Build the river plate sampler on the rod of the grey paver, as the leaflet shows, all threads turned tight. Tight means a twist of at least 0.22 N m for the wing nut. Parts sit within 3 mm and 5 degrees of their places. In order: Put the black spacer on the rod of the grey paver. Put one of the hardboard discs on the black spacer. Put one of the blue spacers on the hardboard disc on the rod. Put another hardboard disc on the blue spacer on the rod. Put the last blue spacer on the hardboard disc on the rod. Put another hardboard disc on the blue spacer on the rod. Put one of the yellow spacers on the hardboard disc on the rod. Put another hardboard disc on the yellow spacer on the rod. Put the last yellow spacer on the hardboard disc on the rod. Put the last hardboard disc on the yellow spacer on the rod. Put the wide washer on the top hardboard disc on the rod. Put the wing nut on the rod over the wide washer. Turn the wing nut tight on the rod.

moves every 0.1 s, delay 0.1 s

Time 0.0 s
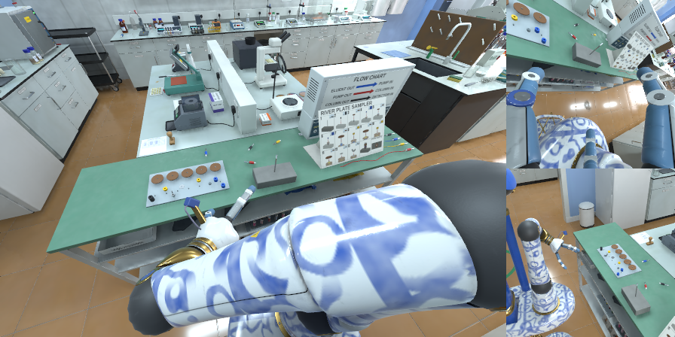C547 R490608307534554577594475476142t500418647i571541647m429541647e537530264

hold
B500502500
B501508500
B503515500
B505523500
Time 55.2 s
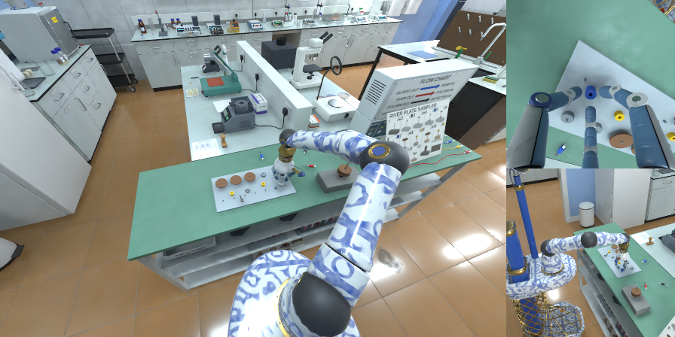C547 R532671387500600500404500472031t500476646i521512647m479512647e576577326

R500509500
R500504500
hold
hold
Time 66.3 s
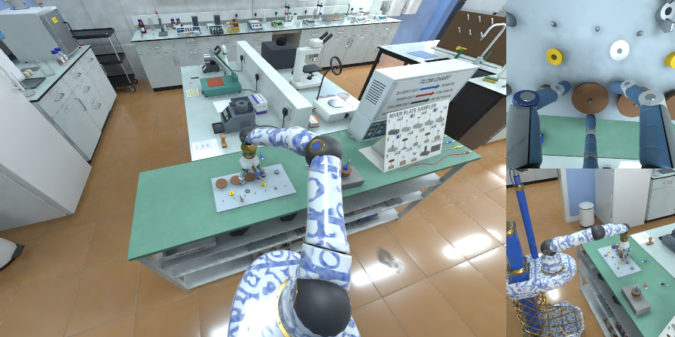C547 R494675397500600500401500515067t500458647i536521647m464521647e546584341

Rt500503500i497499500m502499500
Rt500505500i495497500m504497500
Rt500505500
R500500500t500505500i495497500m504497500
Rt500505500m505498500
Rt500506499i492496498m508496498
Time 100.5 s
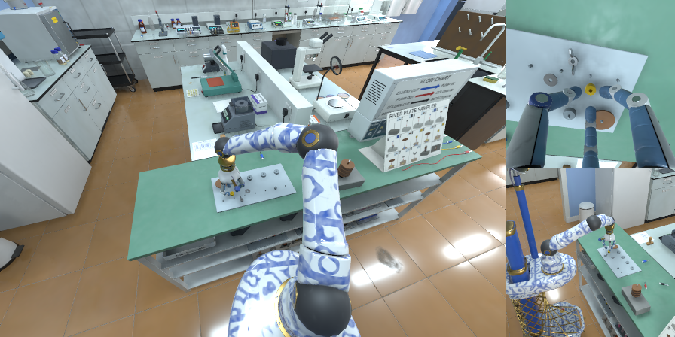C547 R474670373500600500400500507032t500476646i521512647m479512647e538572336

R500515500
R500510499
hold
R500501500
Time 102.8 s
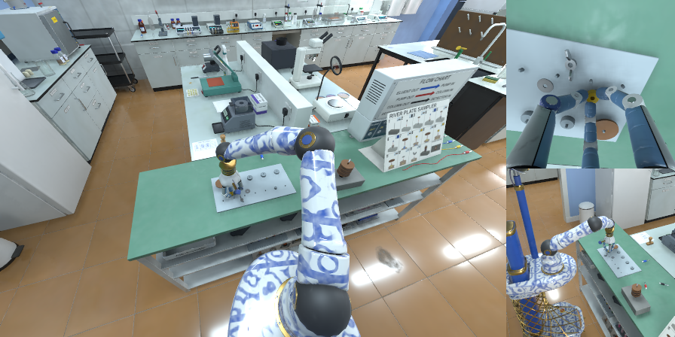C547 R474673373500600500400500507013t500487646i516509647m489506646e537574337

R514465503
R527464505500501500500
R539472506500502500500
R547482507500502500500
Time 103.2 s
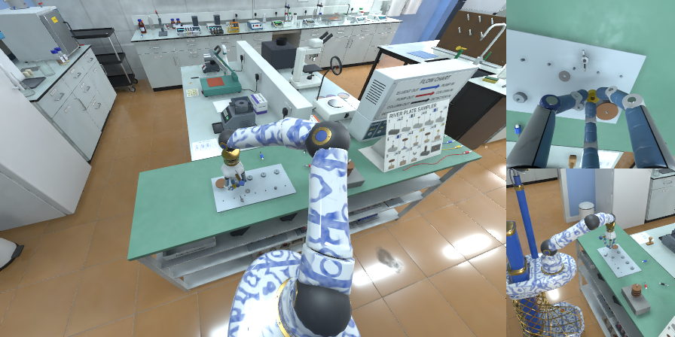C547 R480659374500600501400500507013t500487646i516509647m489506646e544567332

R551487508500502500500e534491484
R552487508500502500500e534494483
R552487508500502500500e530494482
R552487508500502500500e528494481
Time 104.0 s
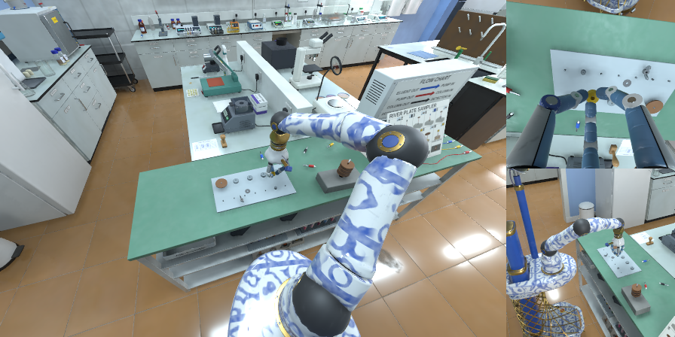C547 R524647380498600502401498513013t500487646i516509647m489506646e570559316

R551487507500502500500e519501485
R551488508501502500500e518502486
R552488508501502499500e516503488
R551487507500502499500e514504490
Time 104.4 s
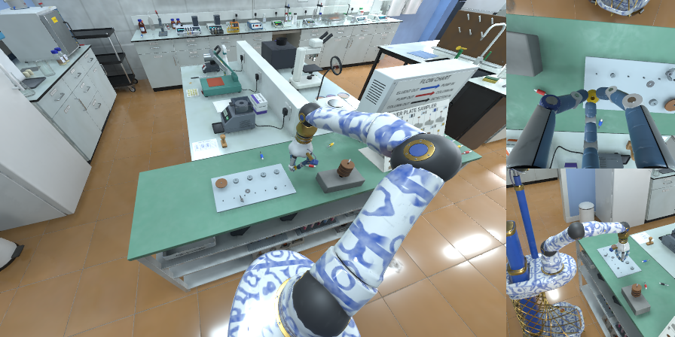C547 R546641384498600503401498516013t500487646i516509647m489506646e578560309

R551487507500502500500e513506492
R552488507500502500500e512507494
R552489507501502499500e511508496
R551489507501502499500e511510499
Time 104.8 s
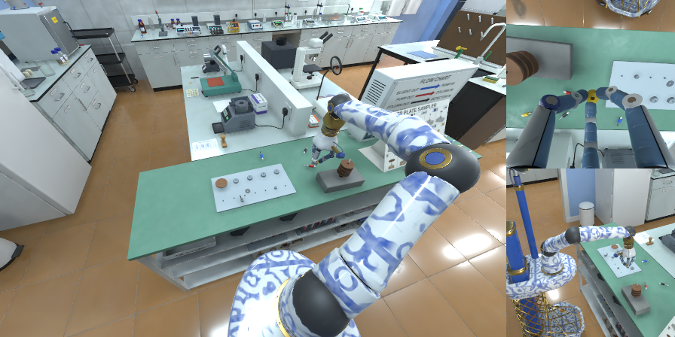C547 R568635387498600504402497518013t500487646i516509647m489506646e584562305

R552491507501502499500
R551494508501502499500
R548498507500502499500
R542501506500502499500
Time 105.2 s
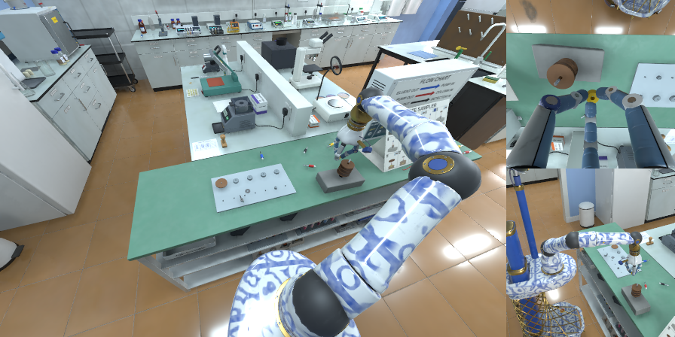C547 R591631390498600505402497521013t500487646i516509647m489506646e589567306

R528506504
R514510502501501499500
R504508501
hold
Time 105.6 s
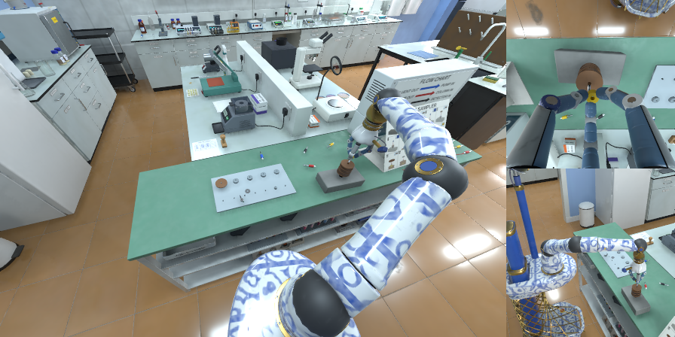C547 R604633392498600506403497523013t500487646i516509647m489506646e591573309

hold
R500499500
hold
Ri489493494m510497495
hold
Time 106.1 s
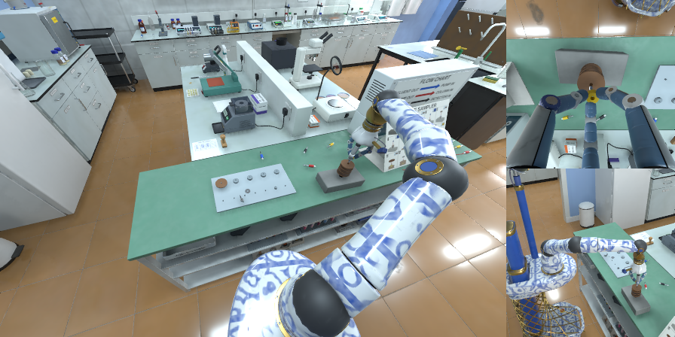C547 R604634392498600506403497523013t500487646i516509647m489506646e591573309

hold
R501503501500500501500
R502505502
R502506502499500501500
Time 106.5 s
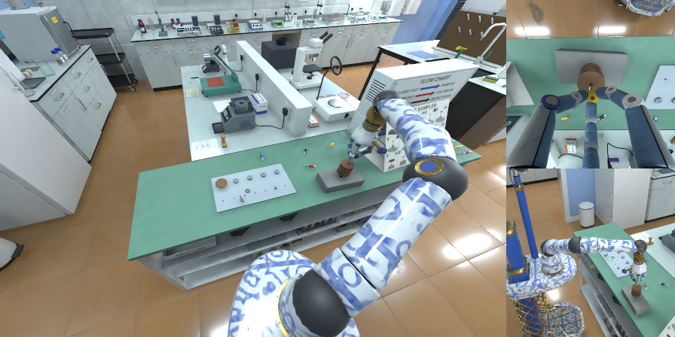C547 R605634392498600506403497523013t500487646i517508647m490507646e591573309

R500505501
hold
Rt501507496i488494495m508496496
hold
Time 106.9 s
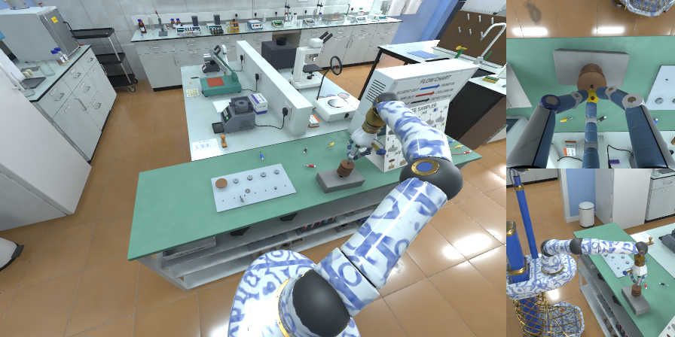C547 R605636393497600505403496523013t500487646i517508647m490507646e591575310

hold
hold
R500505499
R500510499
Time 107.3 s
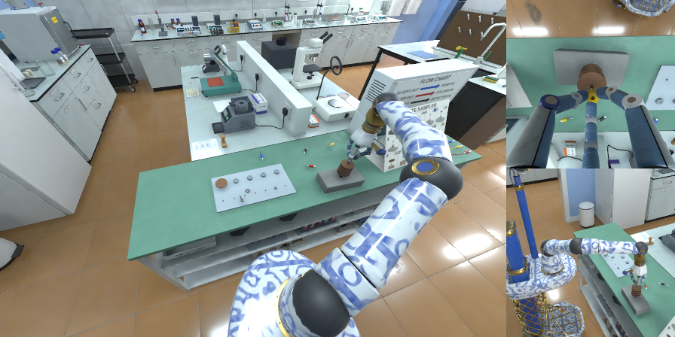C547 R605636393497600505403496523013t500487646i517509647m489507646e591575310

R500513499t501507497i487494494e506506498
R500514500
R500511500
R500507500
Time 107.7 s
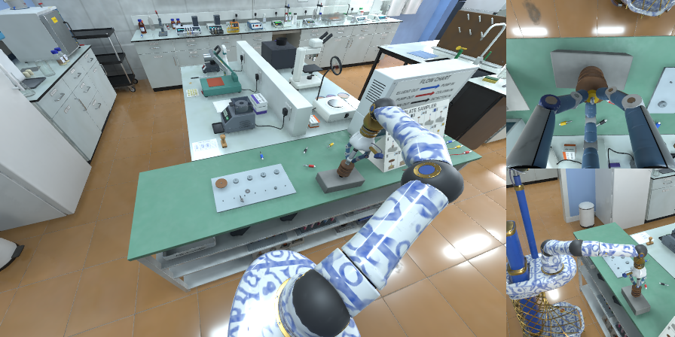C547 R605642393497600505403496523013t500487646i516509647m489507646e593577310

hold
hold
R500500500
hold
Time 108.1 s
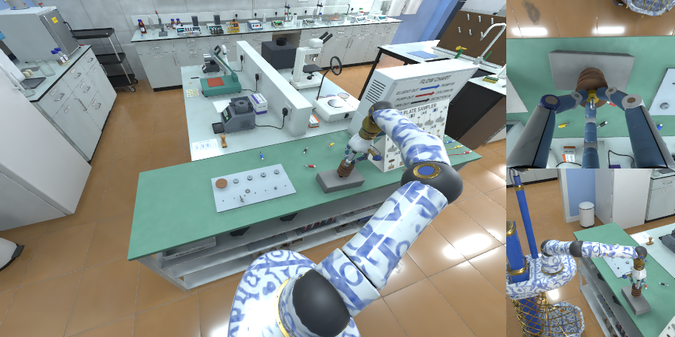C547 R605644393497600505403496523013t500487646i516509647m489507647e593578310

Rt500505498i492494496m507497497
Rt500502499i497498499m503499499
R500499500t500499500i500501500m499500500
Rt500499500i501501500m499501500
R500497500t500498500i501501500m499501500
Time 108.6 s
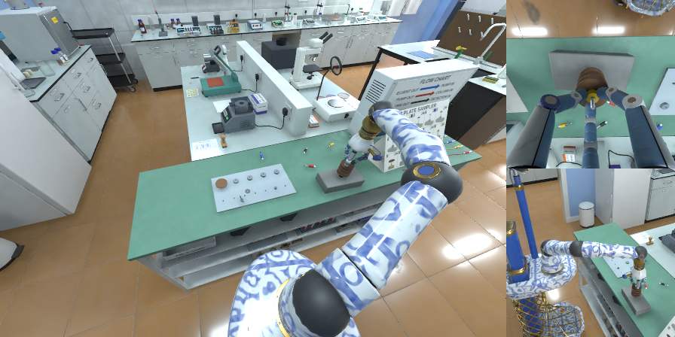C547 R605643393497600505403496523016t500486646i517510648m487507647e593578310

R500491500t500498500i502501500m498501500
R498484500t500494500i505502500m494504500
R487477499t500489500i509505499m490506499
R474474499t500484500i512507499m486508499
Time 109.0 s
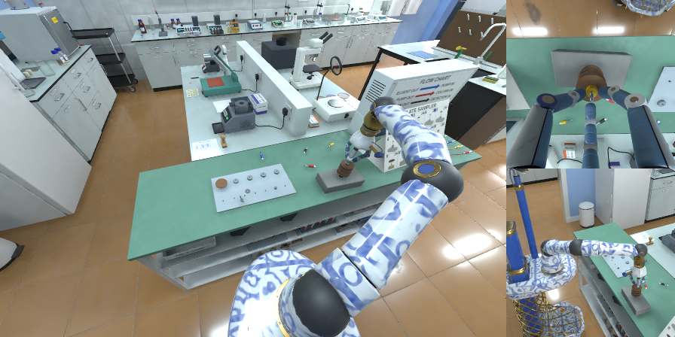C547 R604639393497600505403496524024t500481646i520512647m484509647e592576310

R460484499t500482500i514508499m484509500
R450498499t500484500i513507500m486508500e491486497
R446505498i507504500e491489499
R446507498m495503500e489490502
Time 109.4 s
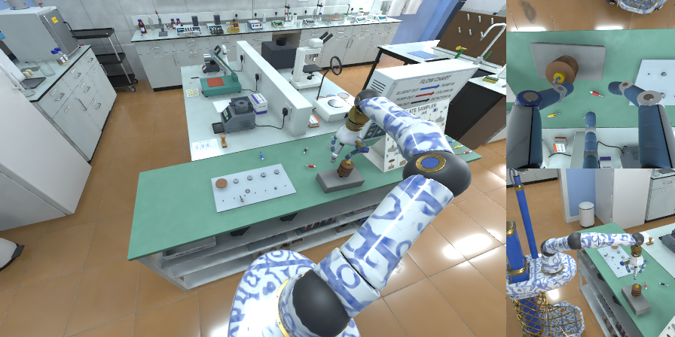C547 R586634392498600505403497524063t500461646i535520647m467519646e588568308

R445508498499500500500e487491505
R446509498
R445509498
R445508498
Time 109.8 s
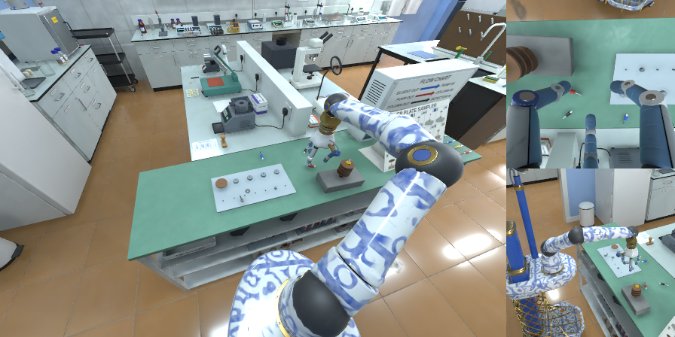C547 R562638391499600504403498524068t500458646i536521647m464521646e582564310

R446508498
R446509498499500501500e483500515
R446509498e482503517
R446509498e479502517
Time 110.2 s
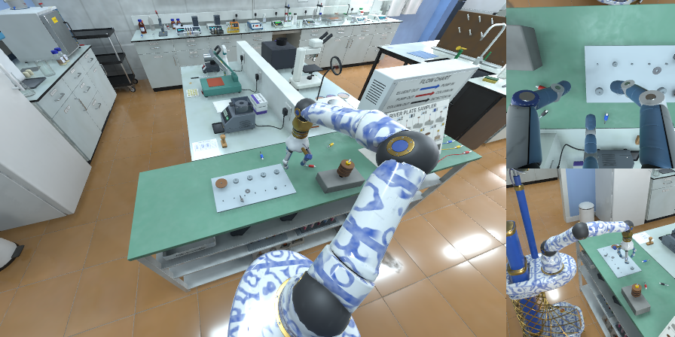C547 R538642390499600503403498524068t500458646i536521647m464521646e574562315

R446509498e476502517
R446509497499500500500e474504518
R446509497e472506519
R446509498e471507518
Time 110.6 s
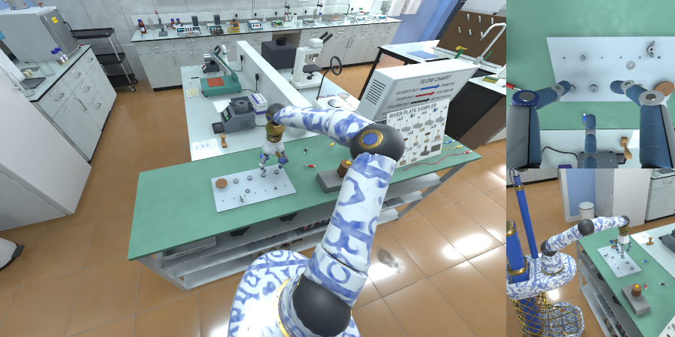C547 R515646389499600502403499524068t500458646i536521647m464521646e564563323

R446509498e469508517
R445509498500499500500e467510517
R446509498e465511516
R446509497500500500500e463513515
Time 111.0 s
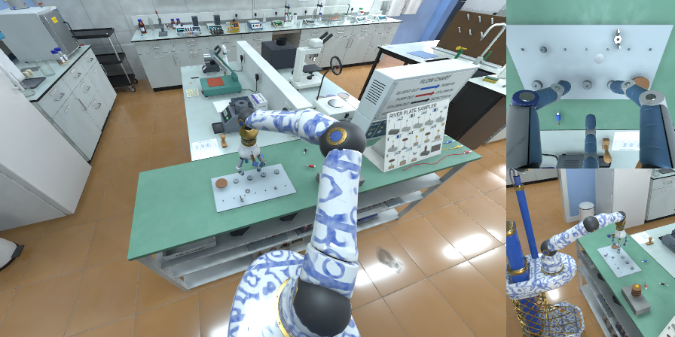C547 R491650388500600501403499523068t500458646i536521647m464521646e550567331

R446509497
R448510498500500500500
R453516498
R462522498500500500500
